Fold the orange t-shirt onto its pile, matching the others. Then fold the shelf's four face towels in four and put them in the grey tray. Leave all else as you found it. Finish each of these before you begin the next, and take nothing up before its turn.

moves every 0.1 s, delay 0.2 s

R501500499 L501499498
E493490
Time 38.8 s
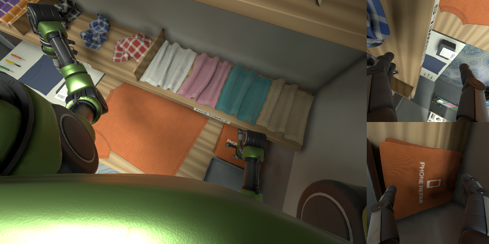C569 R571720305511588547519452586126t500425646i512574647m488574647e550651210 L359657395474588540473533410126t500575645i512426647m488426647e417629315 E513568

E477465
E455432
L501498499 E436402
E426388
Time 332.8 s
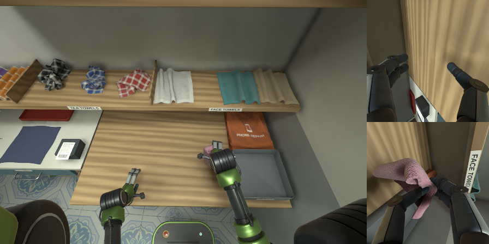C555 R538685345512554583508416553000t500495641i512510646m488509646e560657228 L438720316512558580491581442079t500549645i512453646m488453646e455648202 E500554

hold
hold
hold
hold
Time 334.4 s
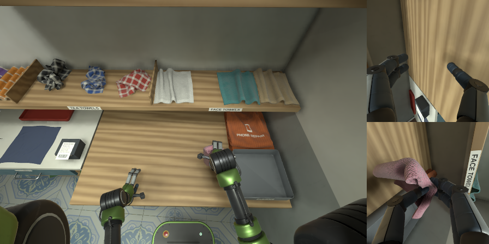C555 R538685345512554583508416553000t500495641i512510646m488509646e560657228 L438720316512558580491581442079t500549645i512453646m488453646e455648202 E500554

hold
hold
hold
hold
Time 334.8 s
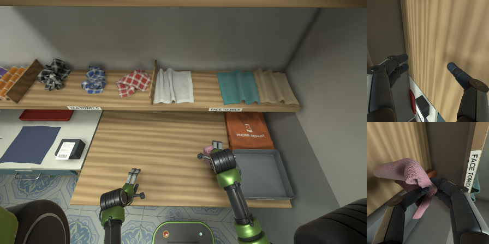C555 R538685345512554583508416553000t500495641i512510646m488509646e560657228 L438720316512558580491581442079t500549645i512453646m488453646e455648202 E500554

hold
hold
hold
hold
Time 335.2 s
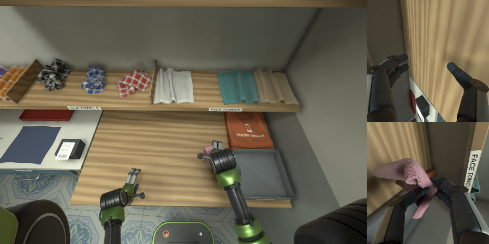C555 R538685345512554583508416553000t500495641i512510646m488509646e560657228 L438720316512558580491581442079t500549645i512453646m488453646e455648202 E500554

hold
hold
hold
hold
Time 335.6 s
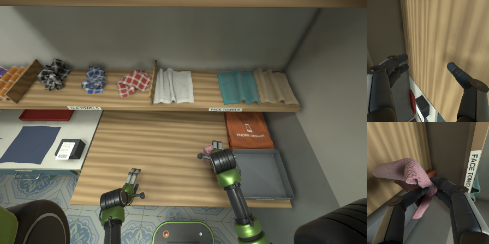C555 R538685345512554583508416553000t500495641i512510646m488509646e560657228 L438720316512558580491581442079t500549645i512453646m488453646e455648202 E500554

hold
hold
hold
hold
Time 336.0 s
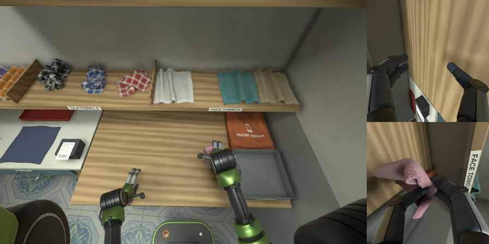C555 R538685345512554583508416553000t500495641i512510646m488509646e560657228 L438720316512558580491581442079t500549645i512453646m488453646e455648202 E500554

hold
hold
hold
hold
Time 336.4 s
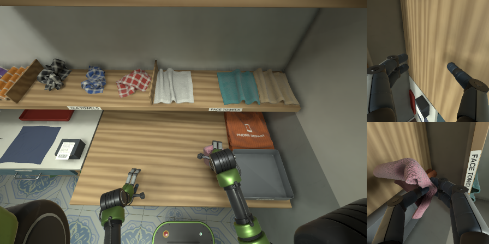C555 R538685345512554583508416553000t500495641i512510646m488509646e560657228 L438720316512558580491581442079t500549645i512453646m488453646e455648202 E500554

hold
hold
hold
hold
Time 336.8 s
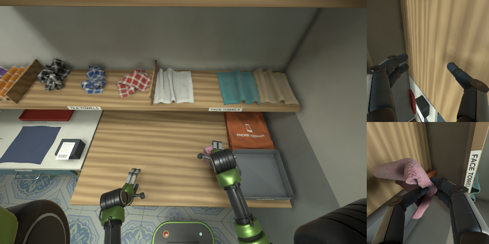C555 R538685345512554583508416553000t500495641i512510646m488509646e560657228 L438720316512558580491581442079t500549645i512453646m488453646e455648202 E500554

hold
hold
hold
hold
hold
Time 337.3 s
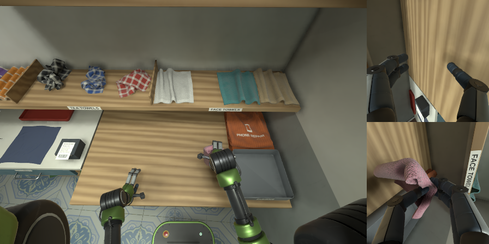C555 R538685345512554583508416553000t500495641i512510646m488509646e560657228 L438720316512558580491581442079t500549645i512453646m488453646e455648202 E500554

hold
R504497499
R509493498501499500500
R516488497502498500500
R522484496503497499500
R530481495503497499500
R536478494504497499500
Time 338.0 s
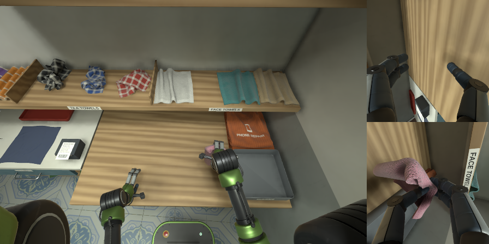C555 R541683344511553584508415552000t500495641i512510646m488509646e559656225 L438720316512558580491581442079t500549645i512453646m488453646e455648202 E500554

R540477493504497499500
R541479493504496499500
R542483493504496499500
R543486493504496499500
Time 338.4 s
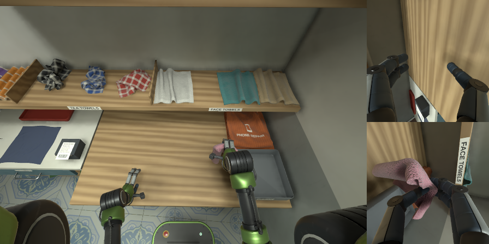C555 R550677343509550586506413550000t500495641i512510646m488509646e557656221 L438720316512558580491581442079t500549645i512453646m488453646e455648202 E500554

R543491493503497499500
R544495492503497499500
R545498492
R546499492501498500500
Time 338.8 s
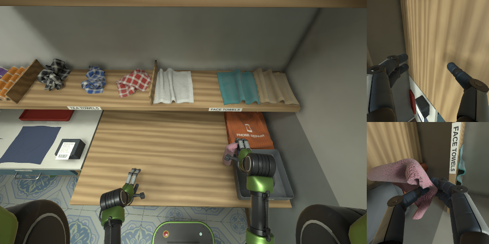C555 R566672341505546588503411546000t500495641i512510646m488509646e548655218 L438720316512558580491581442079t500549645i512453646m488453646e455648202 E500554

R546500492
R547500492500499500500
R547501492500499499500
R548500492500499499500
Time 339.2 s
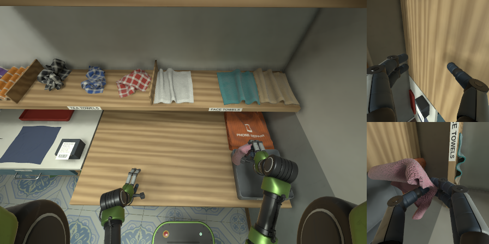C555 R580672339503545589502411545000t500495641i512510646m488509646e543655223 L438720317512558580491581442079t500549645i512453646m488453646e455648202 E500554

R547500491
R547500491500499500500
R546501491500498500500
R545502491
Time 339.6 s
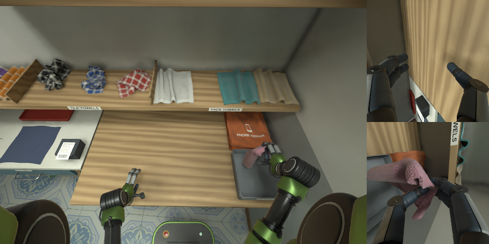C555 R593672337502545589501411545000t500495641i512510646m488509646e542657230 L438720316512558580491581442079t500549645i512453646m488453646e455648202 E500554

R545504491499499499500
R546508491498499499500
R545515490497500499500
R542521491496500500500
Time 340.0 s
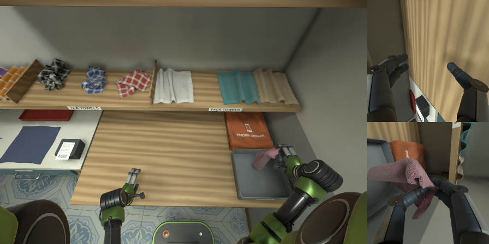C555 R610673334500545589500411545000t500495641i512510646m488509646e548658240 L438720316512558580491581442079t500549645i512453646m488453646e455648202 E500554

R532528492495500500500
R521533493495500500500
R511538495494500500500
R505541497494500500500
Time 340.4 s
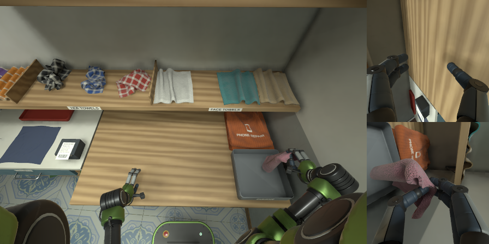C555 R622680331500549587500413549000t500495641i512510646m488509646e553659244 L438720316512558580491581442079t500549645i512453646m488453646e455648202 E500554

R502541505495500499500
R500539514495500499500
R500536525496500499500
R500534532496501500500
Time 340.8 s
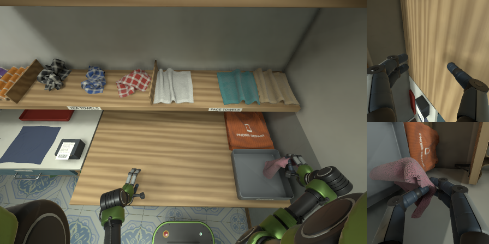C555 R625693331500554584500416554000t500495641i512510646m488509646e555659245 L438720316512558580491581442079t500549645i512453646m488453646e455648202 E500554

R500533535496500500500
R499532535496500500500
R499532534495500500500
R499532533495500500500
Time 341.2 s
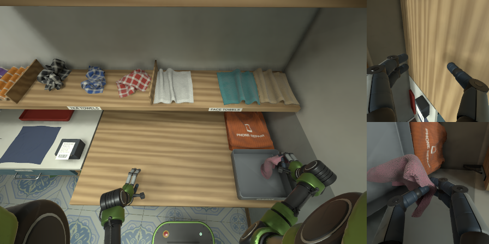C555 R625703340500557582500418557000t500495641i512510646m488509646e558658249 L438720316512558580491581442079t500549645i512453646m488453646e455648202 E500554

R499532532495500500500
R499531530495500500500
R499528528495500500500
R500524524
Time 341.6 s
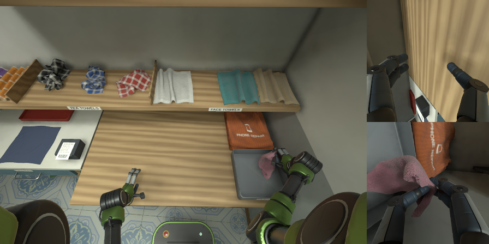C555 R625714350500561579500421561000t500495641i512510646m488509646e565657256 L438720316512558580491581442079t500549645i512453646m488453646e455648202 E500554

R500519519497500500500
R499514514
R499508508498500500500
hold
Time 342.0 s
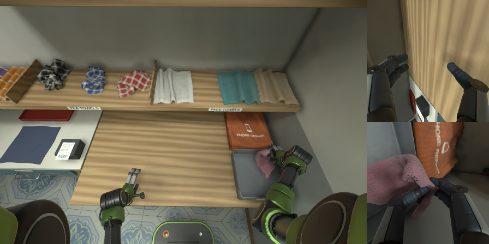C555 R625724359500565576501424565000t500495641i512510646m488509646e571655265 L438720316512558580491581442079t500549645i512453646m488453646e455648202 E500554

hold
hold
hold
hold
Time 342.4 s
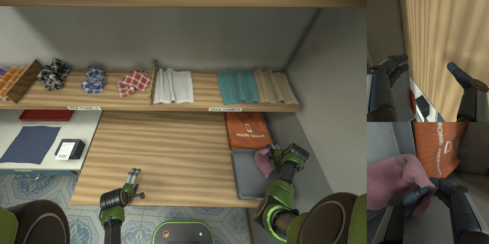C555 R625725361500566575501425566000t500495641i512510646m488509646e571654266 L438720316512558580491581442079t500549645i512453646m488453646e455648202 E500554

R499493497501500499500
R499487494502500499500
R499479489503500500500
R499471485504499500500
R499462482506499500500
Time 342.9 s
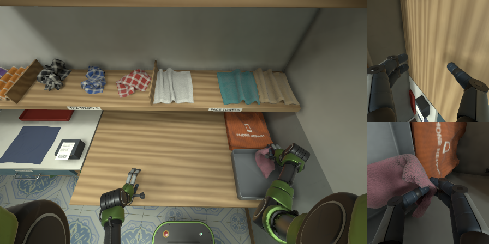C555 R625723360501565576500424565000t500495641i512510646m488509646e571655265 L438720316512558580491581442079t500549645i512453646m488453646e455648202 E500554

R499456479507499500500
R498451478508500500500
R497449477508500500500
R496448478507499500500
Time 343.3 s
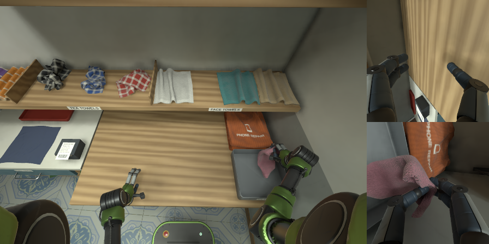C555 R625709354500560580500420560000t500495641i512510646m488509646e565657257 L438720316512558580491581442079t500549645i512453646m488453646e455648202 E500554

R496447478507497500500
R492443479507496500500
R488441478507495500500
R483443480507494500500
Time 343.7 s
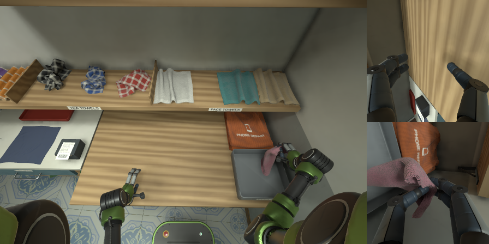C555 R623693347499553585499415553000t500495641i512510646m488509646e561658251 L438720316512558580491581442079t500549645i512453646m488453646e455648202 E500554

R478450481507493500500
R475463486506490500500
R472477491506487501500
R467488495505483501500
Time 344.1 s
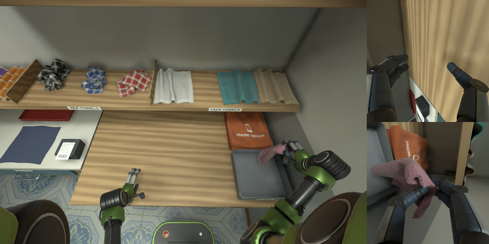C555 R617676342493547588496412547000t500495641i512510646m488509646e557658247 L438720316512558580491581442079t500549645i512453646m488453646e455648202 E500554

R462495497504480502500
R456497498504478502500
R451498499504477502500
R448499499504476501500
